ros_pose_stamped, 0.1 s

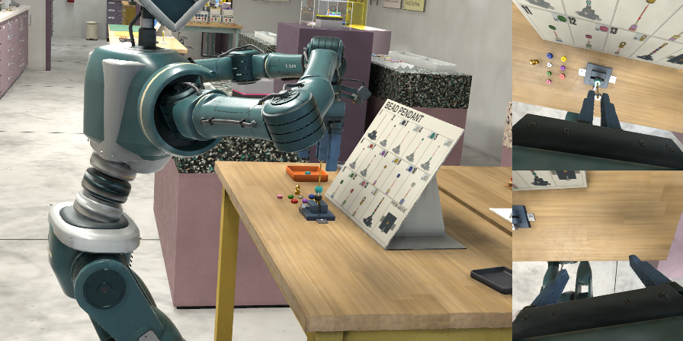R 297 -301 1054, 0 -1 -100, 0 -100 1, 110. L 447 -51 1002, 0 0 -100, -21 -98 0, 13. Base. Camera -439 -1637 1383, 40 89 -23, 92 -40 6
right_pose: {position: {x: 0.2968, y: -0.3006, z: 1.0545}, orientation: {x: 1.000, y: 0.000, z: -0.002, w: 0.003}}
right_gripper: {position: 0.1100}
left_pose: {position: {x: 0.4469, y: -0.0508, z: 1.0023}, orientation: {x: 0.994, y: -0.107, z: -0.002, w: 0.001}}
left_gripper: {position: 0.0129}
base: {forward: 0.0000, left: 0.0000, turn_left: 0.000}

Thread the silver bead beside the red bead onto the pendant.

right_pose: {position: {x: 0.2973, y: -0.3007, z: 1.0543}, orientation: {x: 1.000, y: 0.000, z: -0.002, w: 0.003}}
left_pose: {position: {x: 0.4469, y: -0.0508, z: 0.9733}, orientation: {x: 0.994, y: -0.107, z: -0.003, w: 0.001}}
left_gripper: {position: 0.0090}
base: {forward: 0.0000, left: -0.0001, turn_left: 0.000}
